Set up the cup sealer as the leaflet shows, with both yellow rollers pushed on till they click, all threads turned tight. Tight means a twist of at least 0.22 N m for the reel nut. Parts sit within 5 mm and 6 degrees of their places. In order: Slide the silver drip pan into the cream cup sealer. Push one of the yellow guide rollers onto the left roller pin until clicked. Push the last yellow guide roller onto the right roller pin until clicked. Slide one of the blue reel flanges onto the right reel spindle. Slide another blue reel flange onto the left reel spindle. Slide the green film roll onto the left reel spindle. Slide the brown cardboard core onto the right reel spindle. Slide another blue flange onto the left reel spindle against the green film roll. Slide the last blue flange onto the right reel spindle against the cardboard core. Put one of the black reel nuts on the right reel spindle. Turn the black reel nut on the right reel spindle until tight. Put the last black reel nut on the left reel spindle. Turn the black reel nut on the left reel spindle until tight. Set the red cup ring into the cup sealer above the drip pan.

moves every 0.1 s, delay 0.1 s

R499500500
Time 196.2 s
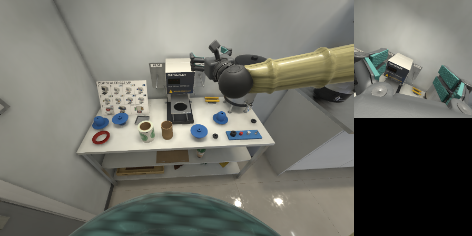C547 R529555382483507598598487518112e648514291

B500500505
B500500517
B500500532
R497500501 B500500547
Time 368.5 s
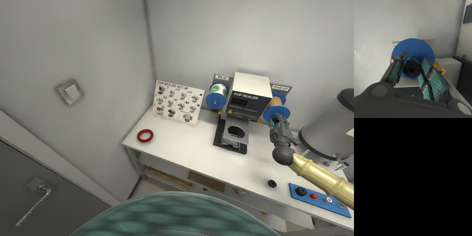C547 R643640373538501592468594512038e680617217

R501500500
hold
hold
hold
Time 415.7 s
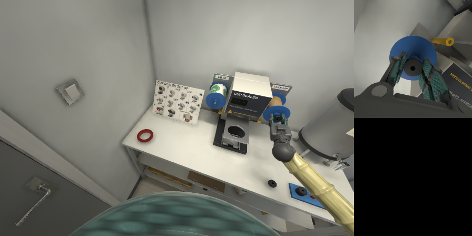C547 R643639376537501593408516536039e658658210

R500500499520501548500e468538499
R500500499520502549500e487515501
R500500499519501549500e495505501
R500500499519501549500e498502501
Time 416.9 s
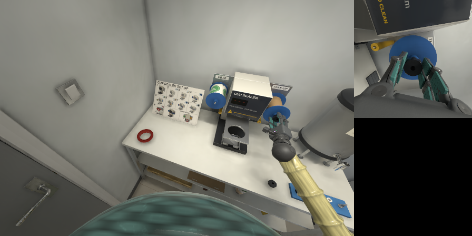C547 R643639376537501593556420479038e649668210

R500500499521501548500e494506500
R500500499517502539500e496505500
R500500499511502525500e498503501
R500500499507502516500e499501501
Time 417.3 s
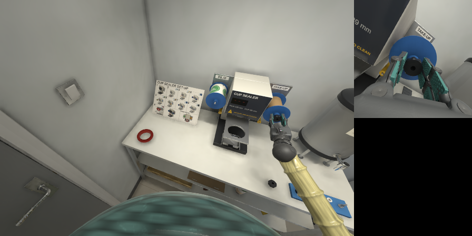C547 R643639376536501593590476465038e649668209

R500500499506502514500e500500501
R500500499504502512500e501499501
R500500499503501508500e500500501
R500500500499500496500e498502500
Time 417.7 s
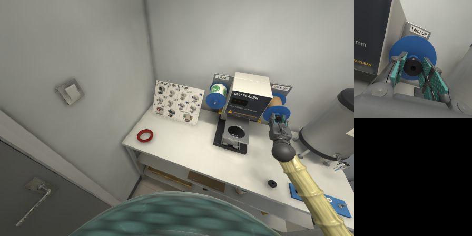C547 R643639376537501593593496463038e650667209

hold
hold
hold
hold
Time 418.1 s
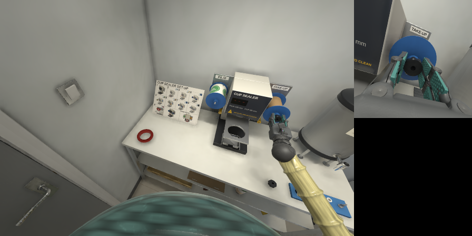C547 R643639376537500593593492463038e649668209

R500499500502500504500e502498500
R500499500503500509500e504496500
R500499500503500507500e503497500
hold
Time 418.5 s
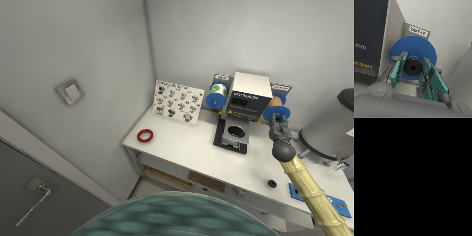C547 R643639376536500593593500464038e651666209

hold
R500500500500501501518
Re502498501
Re505494500
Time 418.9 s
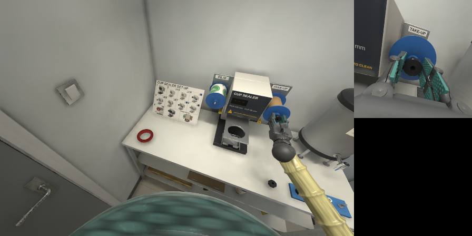C547 R643639376537500593593500463056e652665209

R499499500
hold
Re505495499
R499500499e508491499
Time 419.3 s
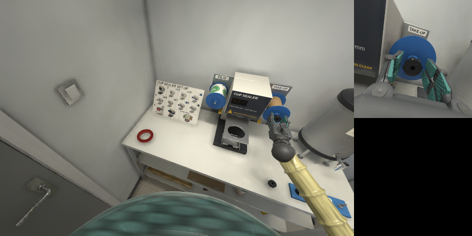C547 R643639376537500593593501463056e653663209

Re506494499
hold
hold
hold
R496499492
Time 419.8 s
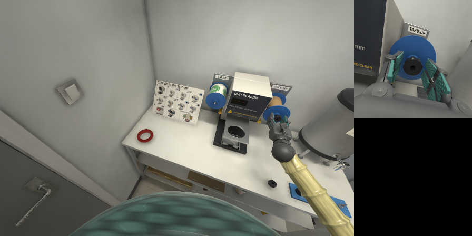C547 R643639376537500593593501463056e655662209

R493500483
R491502474495500503500
R491506469490500506500
R494514467484501507500
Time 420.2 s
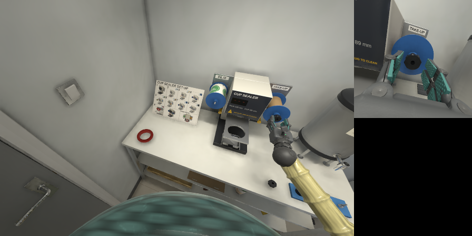C547 R640640367537506593593502463056e658655200

R497522466480503509500
R498527466479503510500
R500530466478503510508
R501531466478503510500e514466489
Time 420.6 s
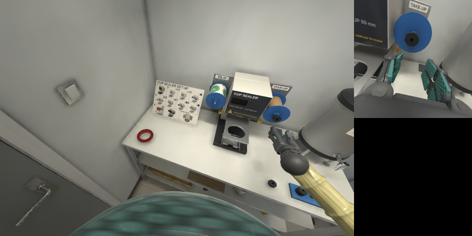C547 R638650352537537585591503459056e667637193

R502532466478503510500e510472490
R503533466478502510500e507475493
R503533467478502511500e507477494
R503534467477502511500e507480497
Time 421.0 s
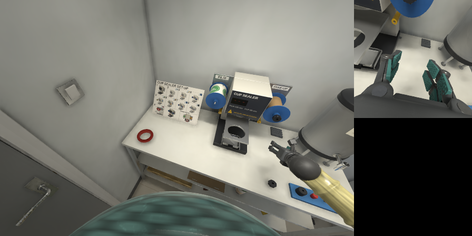C547 R640664337531567568590503456064e670626188

R503533468477502511500
R502533469478502511500
R502533470478502511500
R502533472477502512500
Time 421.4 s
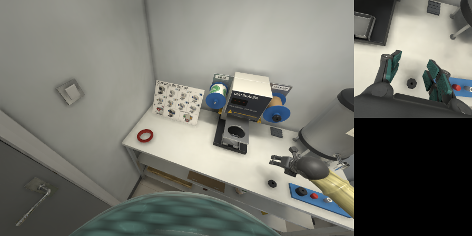C547 R641679323520589541588503452064e673619188

R502534475477501512500e511483518
R502530481479501511500e512482523
R501525486482501509500e512481527
R500518493487501506500
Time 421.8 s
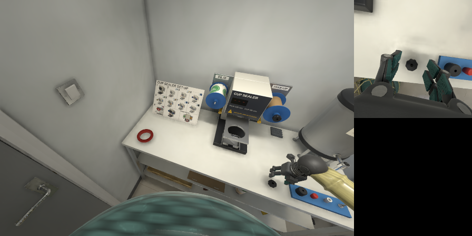C547 R641693314504599511587502450064e677612197

R500511497492501503500
R500504499
R500501499499500501500
hold
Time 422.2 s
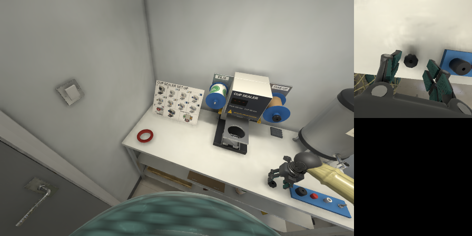C547 R642697312500600501586500449064e680608202

hold
hold
R496507499
R493515498499500499500
